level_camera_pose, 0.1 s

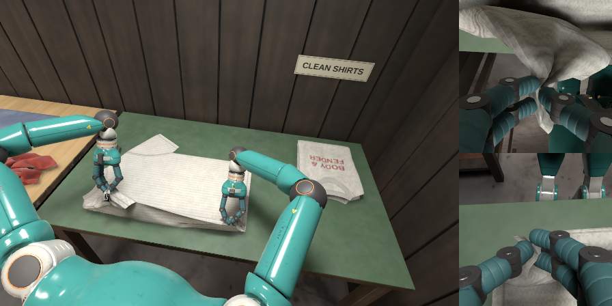R 41 768 455, -9 78 -61, -99 0 15, 0, tips 0 -10 145, 12 3 147, -12 4 146. L -394 682 519, -7 88 -46, 99 0 -15, 0, tips 0 11 146, 12 -5 147, -12 -5 147. Base. Camera 1652, 3 69 72, 100 -5 0
R510692364491578439401500515000t500500500i500500500m500500500 L402671380493588454599500485000t500500500i500500500m500500500 B500500500

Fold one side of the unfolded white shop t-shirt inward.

R511692360491579439401500514000t500530481i500475485m500476486 L402671375493588453599500485000t500466479i500526485m500526485 B514506499
